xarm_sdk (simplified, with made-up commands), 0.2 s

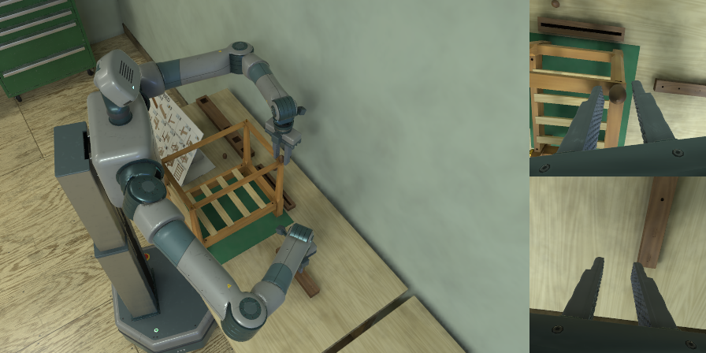R 502 -398 969, 0 0 -100, 95 30 0, 36. L 566 -24 1151, 2 0 -100, 54 -84 1, 38. Base. Camera 182 -1014 2448, 18 57 -80, 96 -29 2
right.set_servo_cartesian([502.2, -397.6, 969.5, -180.0, 0.0, 107.4])
right.set_gripper_position(241)
left.set_servo_cartesian([566.2, -23.9, 1151.2, 179.6, -0.8, 32.6])
left.set_gripper_position(250)
base.move(0.0, 0.0, 0.0)

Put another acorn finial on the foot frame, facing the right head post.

right.set_servo_cartesian([501.9, -397.7, 969.7, -179.9, 0.2, 107.4])
left.set_servo_cartesian([565.7, -23.7, 1158.2, 179.5, -0.8, 32.6])
base.move(0.1, -0.1, 0.0)
